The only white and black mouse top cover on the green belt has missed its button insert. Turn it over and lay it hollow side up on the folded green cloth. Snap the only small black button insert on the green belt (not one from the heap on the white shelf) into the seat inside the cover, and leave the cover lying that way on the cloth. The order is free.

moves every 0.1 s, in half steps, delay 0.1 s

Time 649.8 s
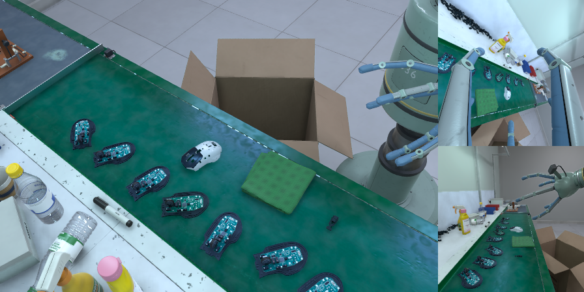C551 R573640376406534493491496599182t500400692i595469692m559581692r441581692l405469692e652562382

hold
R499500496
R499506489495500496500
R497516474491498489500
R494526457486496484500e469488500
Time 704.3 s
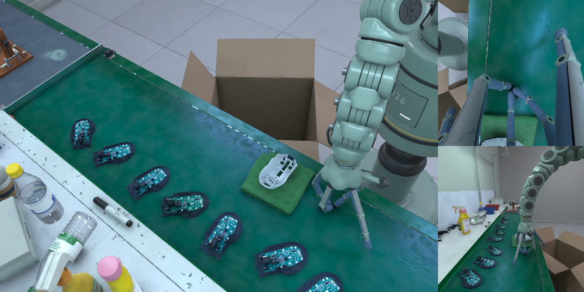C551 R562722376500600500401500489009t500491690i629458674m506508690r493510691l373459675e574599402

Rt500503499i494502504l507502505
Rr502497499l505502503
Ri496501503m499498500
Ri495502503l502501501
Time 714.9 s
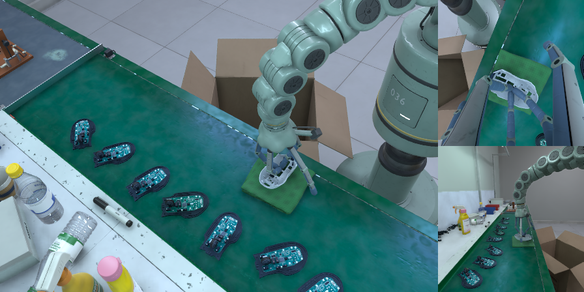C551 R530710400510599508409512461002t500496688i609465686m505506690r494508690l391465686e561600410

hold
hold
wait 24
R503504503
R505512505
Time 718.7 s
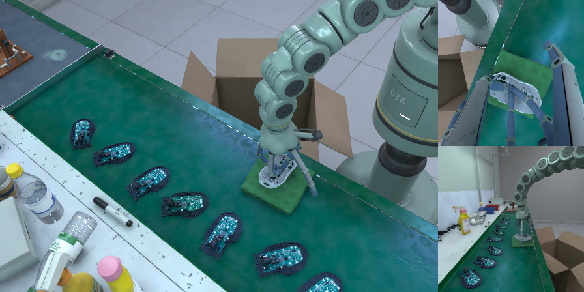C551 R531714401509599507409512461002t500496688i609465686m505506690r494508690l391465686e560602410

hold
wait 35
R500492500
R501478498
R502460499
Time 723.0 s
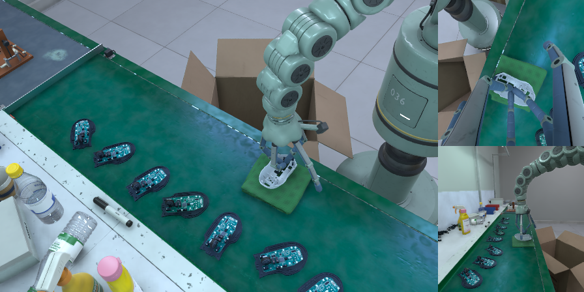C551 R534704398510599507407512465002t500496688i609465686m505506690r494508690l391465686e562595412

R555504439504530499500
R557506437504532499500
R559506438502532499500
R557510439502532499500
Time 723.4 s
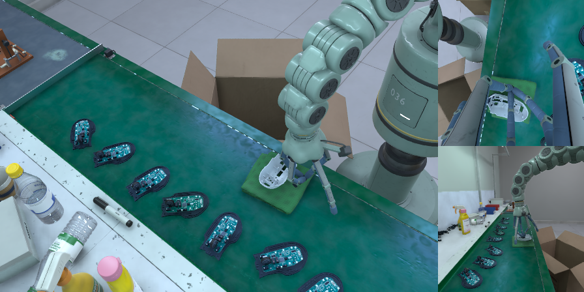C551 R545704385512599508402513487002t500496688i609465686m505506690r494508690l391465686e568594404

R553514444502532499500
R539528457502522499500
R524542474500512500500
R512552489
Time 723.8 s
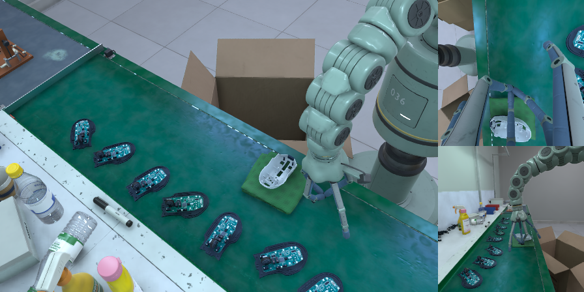C551 R555709375514599508401514506002t500496688i609465686m505506690r494508690l391465686e574596396

R505550497
R500544500
R498532499e503528490
R500518500
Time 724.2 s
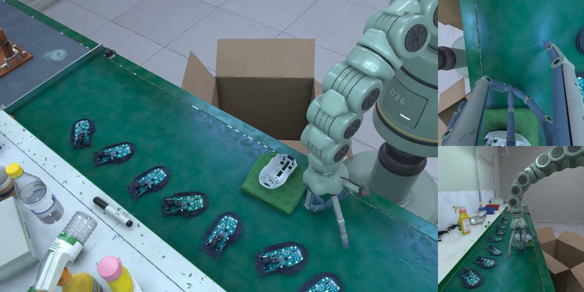C551 R556719374514599507401514507002t500496688i609465686m505506690r494508690l391465686e575605391

R500512500
R500506500500500500500
R500502500
hold
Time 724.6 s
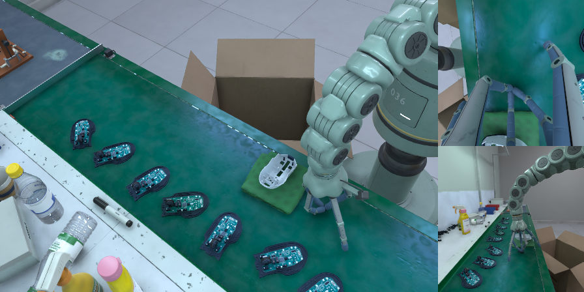C551 R556721374514599507401514507002t500496688i609465686m505506690r494508690l391465686e575606391

hold
hold
hold
hold
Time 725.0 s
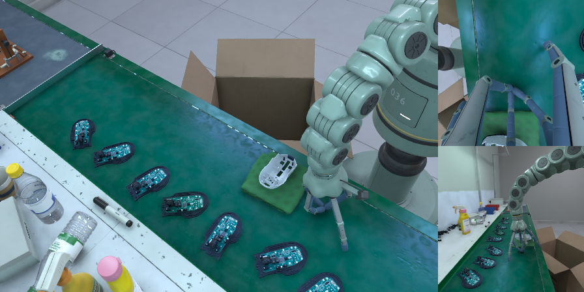C551 R556720374514599507401514507002t500496688i609465686m505506690r494508690l391465686e575606391

hold
hold
hold
hold
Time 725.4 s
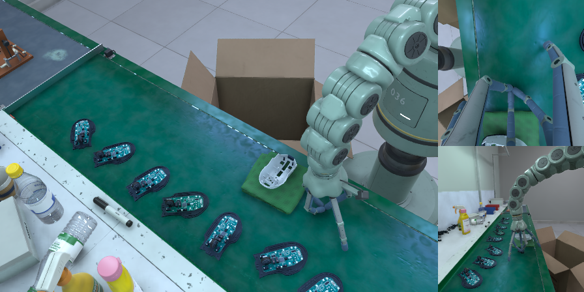C551 R556721374514599507401514507002t500496688i609465686m505506690r494508690l391465686e575606391

hold
hold
hold
hold
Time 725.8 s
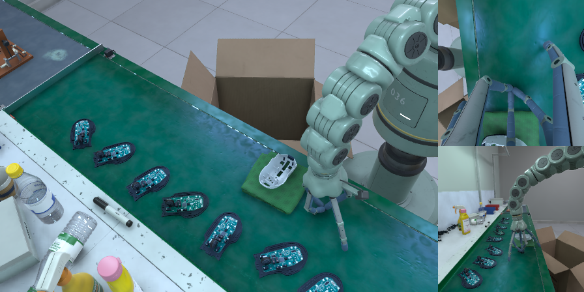C551 R556721374514599507401514507002t500496689i609465686m505506690r494508690l391465686e575606391

hold
hold
hold
hold
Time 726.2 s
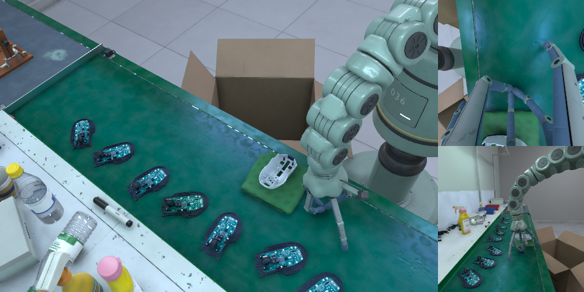C551 R556721374514599507401514507002t500496688i609465686m505506690r494508690l391465686e575606391

hold
hold
hold
hold
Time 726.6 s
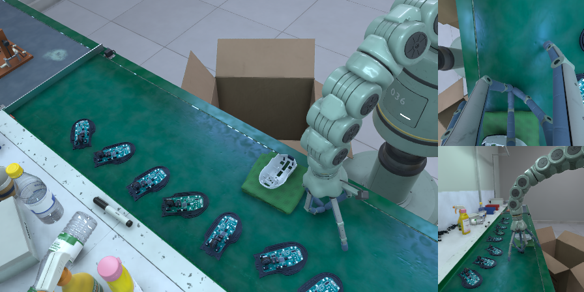C551 R556721374514599507401514507002t500496689i609465686m505506690r494508690l391465686e575606391

hold
hold
hold
hold
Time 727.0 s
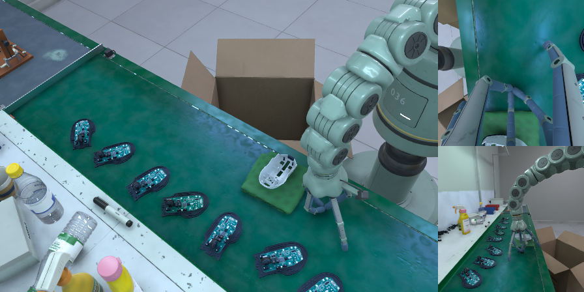C551 R556721374514599507401514507002t500496688i609465686m505506690r494508690l391465686e575606391

hold
hold
Rt500499501i504499498m499499500r502497499l496499498
Rt500494502i515495491m502502501r500501500l485495491
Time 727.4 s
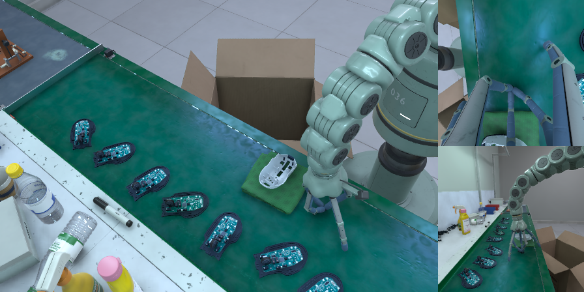C551 R556721374514599507401514507002t500496689i609465686m505506690r494508690l391465686e575606391

Rt500490502i519494487m504506501r498503500l481494487
Rt500490502i519494486m504506501r497504501l481494486
Ri515495488l485495487
hold
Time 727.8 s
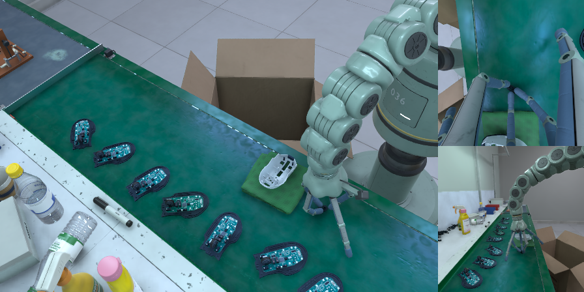C551 R556721374514599507401514507018t500485691i634456669m509512691r491512691l366457669e575606391

hold
hold
R500498500l499500500
R500496500
R500492500
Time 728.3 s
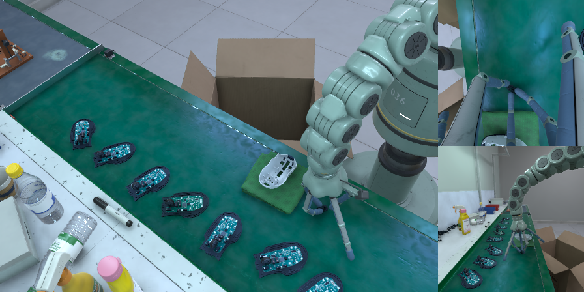C551 R556720374514599507401514507019t500484692i638455666m509512691r491512691l361455665e575606391

R500488500
R499488504499494502500
R500490508497486503500e488474521
R502492515494476507500
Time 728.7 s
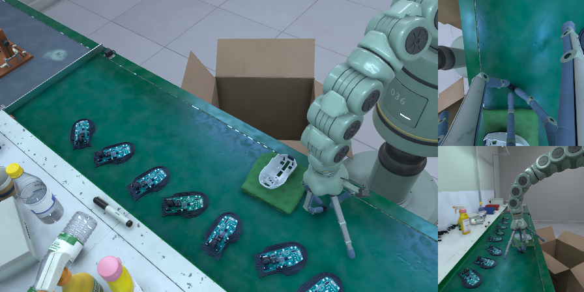C551 R556718374513599507401513505019t500484692i638455666m509512691r491512691l361455665e575604392

R506490524493468509500
R508488523491466510500
R502488521491464510500
R502490521492468508500
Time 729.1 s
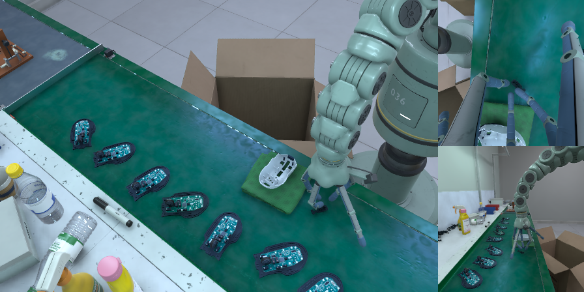C551 R556716378504600504402505481019t500484692i638455666m509512691r491512691l361455665e572596403

R501492517494474507500
R503496513497482503500
hold
hold
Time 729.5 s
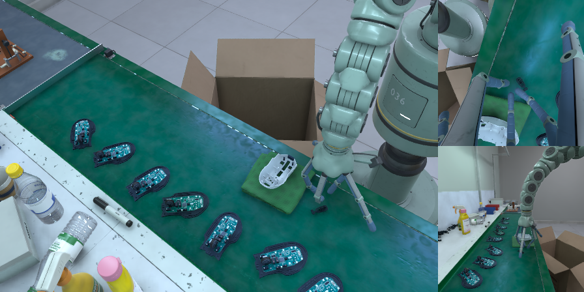C551 R556715381500600500406500465019t500484692i638455666m509512691r491512691l361455665e571593408

hold
R501500498
R500504492
R499512481500502500500
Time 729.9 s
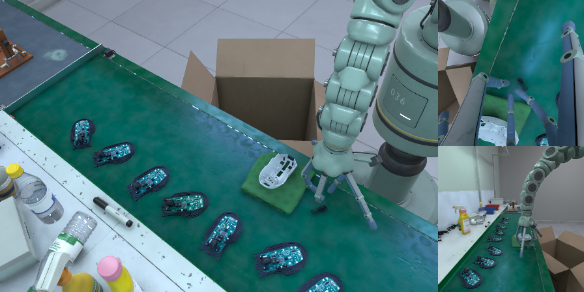C551 R556715381500600500407500464019t500484692i638455666m509512691r491512691l361455665e571593408

R499518475
R497520472500502500500
R497520481
R499518489
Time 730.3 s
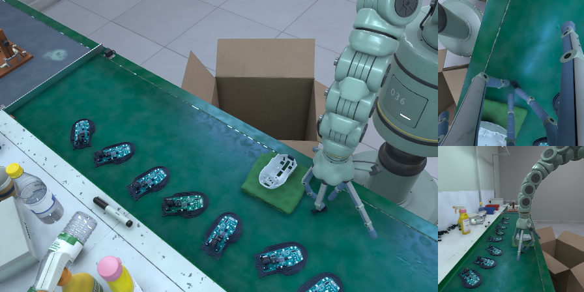C551 R556718377500600500406501465019t500484692i638455666m509512691r491512691l361455665e572597403

R499514496
R501510498
R500506500
hold
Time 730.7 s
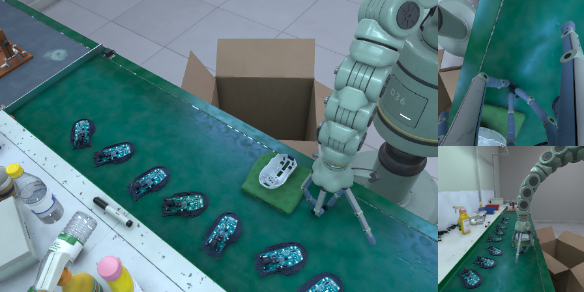C551 R556721375500600500406500466019t500484692i638455666m509512691r491512691l361455665e573600400

hold
Rt500503500m499498500r502498500
Rt500505500m497496500r503496500
Rt500505500r503496500
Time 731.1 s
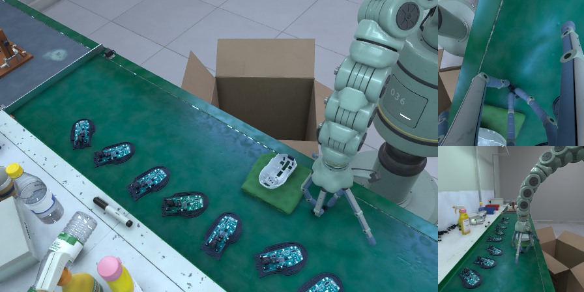C551 R556721375500600500406500466018t500485692i638455666m509512691r491512691l361455665e573600400

Rt500505500m497496500r503496500
Rt500501500m500499500r500499500
Rt500505498i497501503m498497498r502497498l504501503
R500502500i493502507l507502507
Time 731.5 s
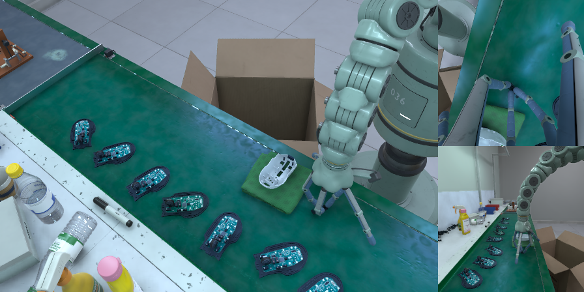C551 R556721375500600500406500466010t500489692i638455666m507509692r493509692l362455665e573600400

Rt500506498i492503507m497495498r503496498l509503508
Rt500505498i496501504l509503507
Ri499500500l505502504
Ri502499498l505502503
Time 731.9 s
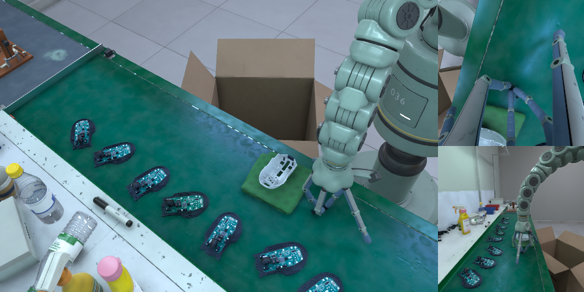C551 R556721375500600500406500466007t500491691i629458674m506509691r494508691l374459675e573600400

Ri497501502l504501503
Ri494502504l504501503
hold
Ri496501503
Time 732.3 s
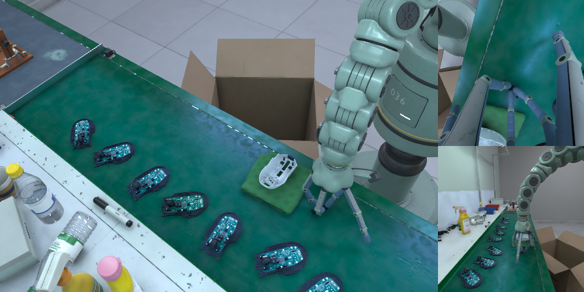C551 R556721375500600500406500466007t500491691i624460677m506508691r494508691l378460679e573600400

hold
R500500500
hold
hold
hold
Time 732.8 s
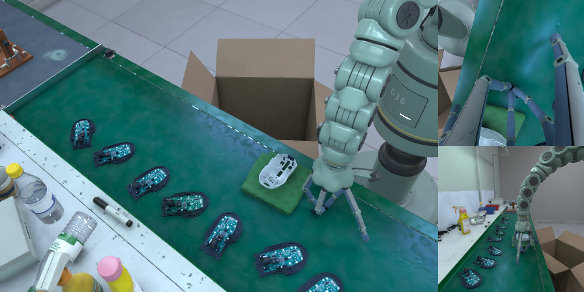C551 R556721375500600500406500466005t500492691i622460679m505507691r495507691l378460679e573600400

hold
hold
R500500500
R500498500
R500496500
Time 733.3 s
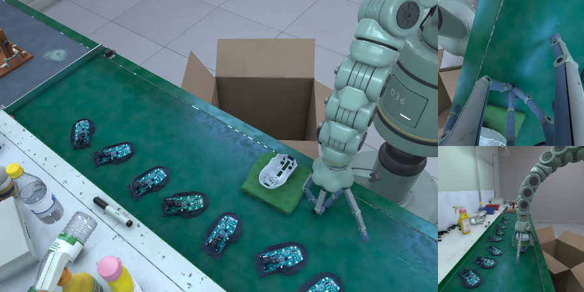C551 R556721375500600500406500466003t500494690i622460679m505507691r495507691l378460679e573600400

R500494500
R500490500
R500484500
R500476500
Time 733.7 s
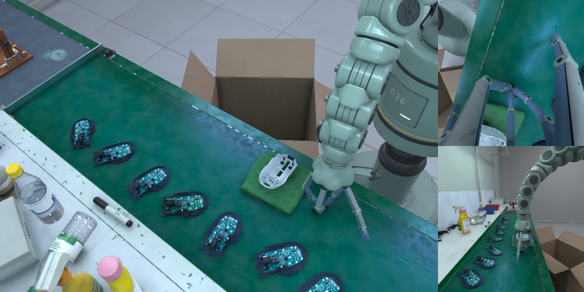C551 R556719375500600500406500466003t500494690i622460679m505507691r495507691l378460679e573599401

R501472498
R500470500
R500474500
R500478500
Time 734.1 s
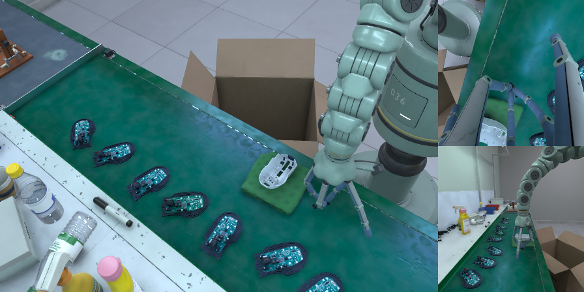C551 R556713375500600500406500466003t500494690i622460679m505507691r495507691l378460679e573594403

R500482500
R500486500
R500492500
hold
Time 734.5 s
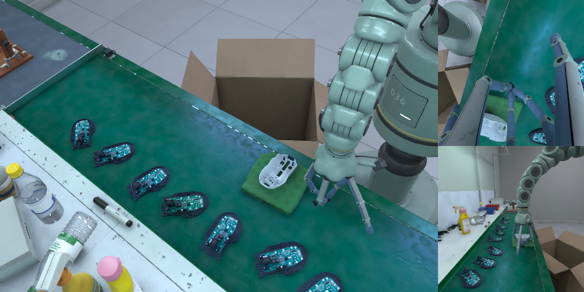C551 R556710375500600500406500466003t500494690i622460679m505507691r495507691l378460679e573591404

hold
R491494510500496500500
R479490523500488500500
R467484534500482500500
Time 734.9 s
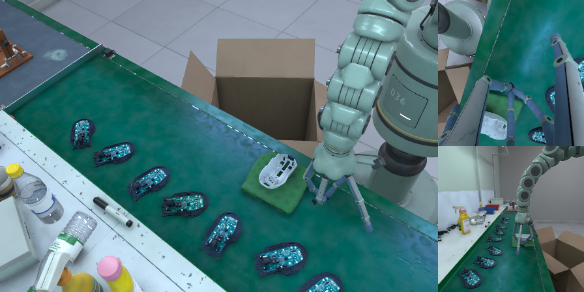C551 R555709376500600500407500463003t500494690i622460679m505507691r495507691l378461679e573591404

R461482541500480500500
R459482542500478500500
R456484544500476500500
R456488544500476500500
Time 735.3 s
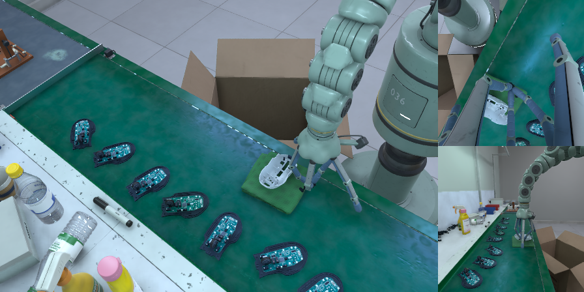C551 R547705385500600500414500450003t500494690i622460679m505507691r495507691l378461679e569589412

R456492546502476501500
R456498546502476501500
R456502544502476501500
R459506542500476500500
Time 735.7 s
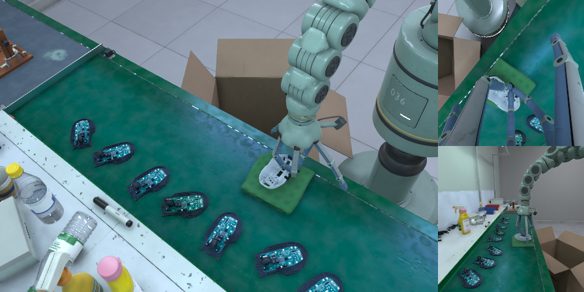C551 R537704394500600500424500435003t500494690i622460679m505507691r495507691l378461679e565589420

R465510536500478500500
R475516524499486502500
R486524513501494502500
R495524505
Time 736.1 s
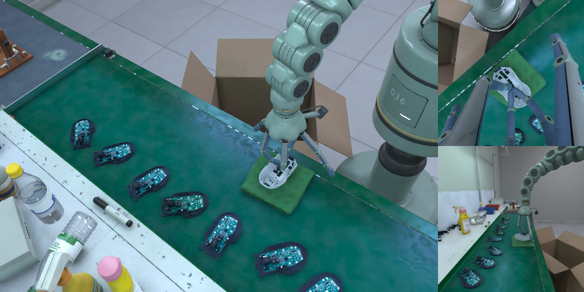C551 R531707401500600499433500426003t500494690i622460679m505507691r495507691l378461679e562591423

R498520501
R502512501
R502506501
hold
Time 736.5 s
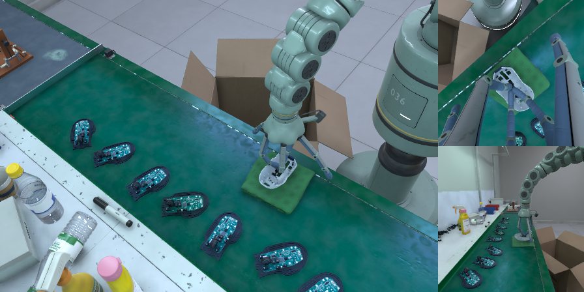C551 R530710401500600500433500425003t500494690i622460679m505507691r495507691l378461679e561594422

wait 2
R498506499
R496510501500498500500
R498514501
R500514500
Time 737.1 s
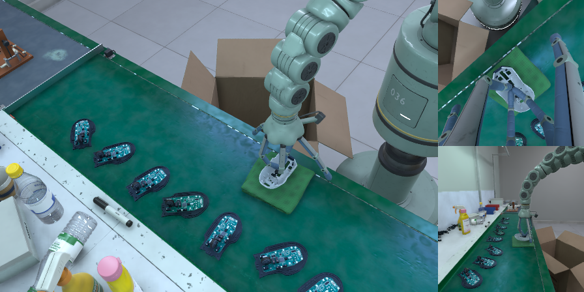C551 R530711401500600500434500425003t500494690i622460679m505507691r495507691l378461679e561595422

R500512500
R500510500
R500510500
R501510498
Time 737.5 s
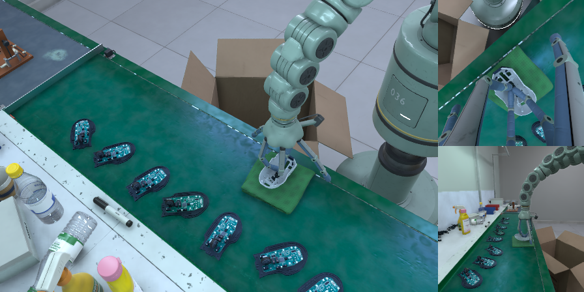C551 R530714402500600500434500425002t500495690i622460679m505507691r495507691l378461679e560597421

R501506498500496500500t500498502i516495486m500500501r500500501l483495486
R500504500500494500500t500501502m498498501r502498501
R498502501500502500500t500502501i512496490
R499502502500512500500t500504500m497495500r503495500
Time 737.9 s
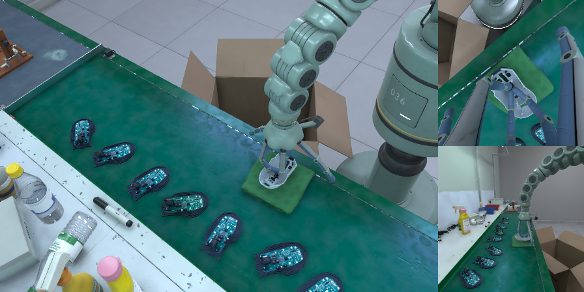C551 R530715401500600500436500423004t500494691i634456668m505507692r495507692l365456668e560598420

R500502500500508500500t500503499m497497498r502497498l500500501
R500502500500498500500t500505498i493502506m496494497r504495497l506502505
R500502500500494500500t500505498i491503508r504494497l509503508
Ri491503507l509503507
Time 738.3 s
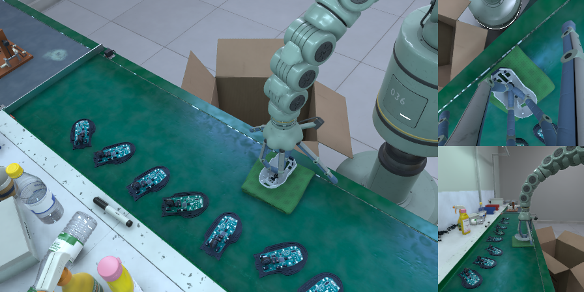C551 R530716402500600500433500426000t500497691i636456667m505506692r495506692l364456667e560599420

R500500500i491503507l508503506
Ri493502505l507502505
hold
Ri497501502l503501502
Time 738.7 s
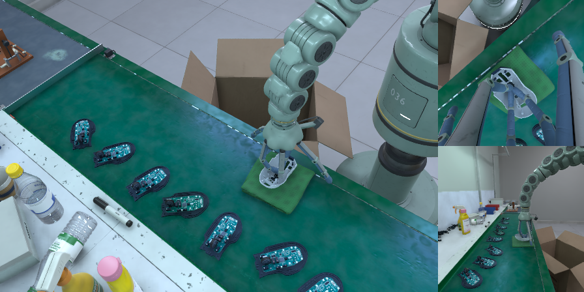C551 R530716402500600500434500425000t500497691i624460677m505506692r496506692l375459676e560599420

hold
R500496500t500502499i502499499m497496498r503496498l498499499
R501492498t500495500i509497493m501501499r499501499l491497494
Rt500489500i514495489m504505499r496505499l487496490
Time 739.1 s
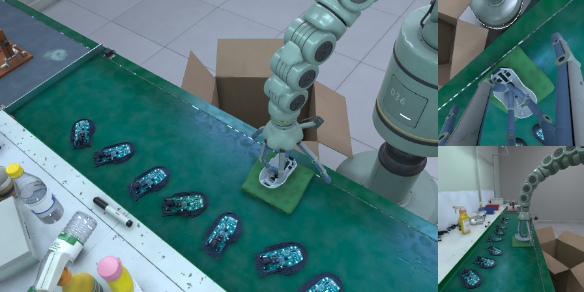C551 R530715401500600500434500425001t500496691i626459676m505507692r495507692l374459676e560598421

Rt500489500i513496490m504506499r496506499l488496490
R500504500m503504500r497504500
R500506500
R500508500
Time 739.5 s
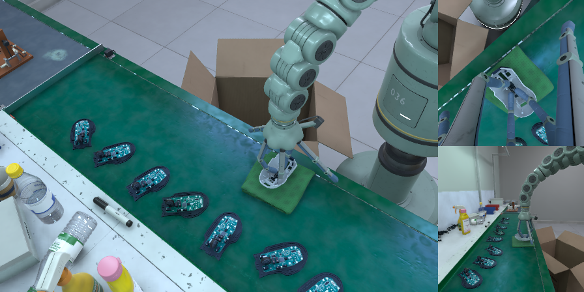C551 R530715401500600500434500425017t500485691i638455666m509512691r491512691l362455666e560598420

R500510500
hold
hold
hold
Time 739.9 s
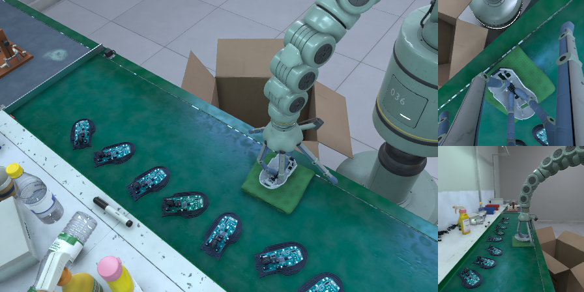C551 R530717401500600500434500425018t500485691i637455666m509512691r491512691l361455665e560599420

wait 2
Rt500503500m498497500r502497500
Rt500504500m497496500r503496500
Rt500504500m497496500r503496500
Rt500504500m497496500r503496500
Rt500505500m497496500r500499500
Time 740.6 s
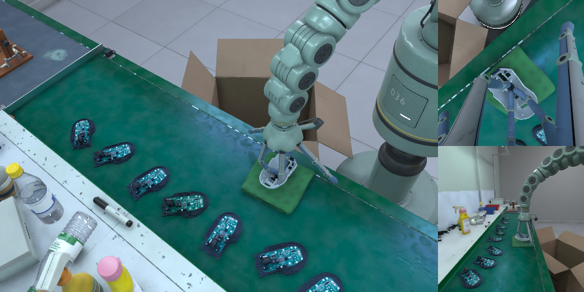C551 R530717401500600500434500425010t500489691i637455666m506509692r494509692l361455665e560599420

Rt500502499i500500499m498498499r502498499
Rt500504497i497501503m497496497r504495497l504501504
Rt500502498i494502505m498497498r503496498l508503507
Rt500503499i496501504m498497499r503496499l508503507
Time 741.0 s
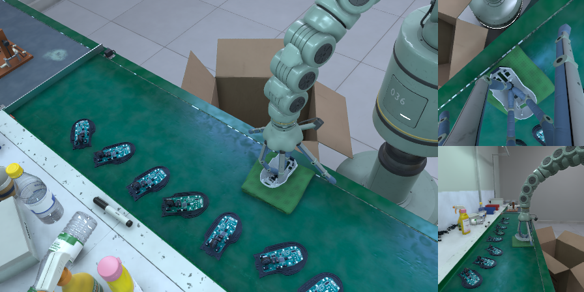C551 R530717401500600500434500425004t500492690i633457670m504506691r495507691l363455666e560599420

Rt500502500i496501503m498497499r502497499l508502506
Rt500496502i503499497m501501501r499501501l502501501
Rt500500502i510497491m498497500r503496500l491497492
Rr503496500
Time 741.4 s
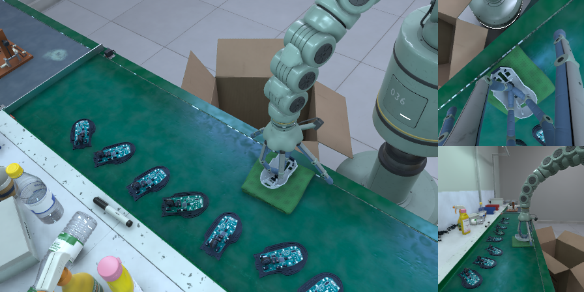C551 R530717401500600500434500425002t500494690i629458674m504506691r495507691l373459675e560599420

R500502500t500504500m497496500r504495499
Rt500502499m498497499r503496498
Rt500506497i496501504m495493496r506492496l504501504
Rt500507497i491503508r506491496l509503508
